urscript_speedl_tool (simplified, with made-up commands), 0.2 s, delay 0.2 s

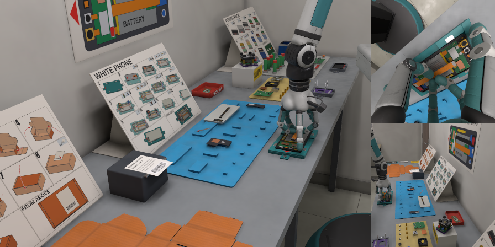R 318 548 1154, 1 100 1, -88 1 47, 7, tips 0 -11 132, 101 -33 138, 7 9 132, -7 9 132, -103 -34 138. Base. Camera 576, -2 39 92, 100 6 0

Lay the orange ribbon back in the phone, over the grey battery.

speedl(in_tool([0.002, -0.001, 0.015, 0.00, 0.00, 0.00]), a=5)
rq_move(245)
set_thumb([0.000, 0.000, 0.000])
set_index([0.000, 0.000, 0.000])
set_middle([0.000, 0.000, 0.000])
set_ring([0.000, 0.000, 0.000])
set_little([0.000, 0.000, 0.000])
set_base([0.000, 0.000, 0.00])
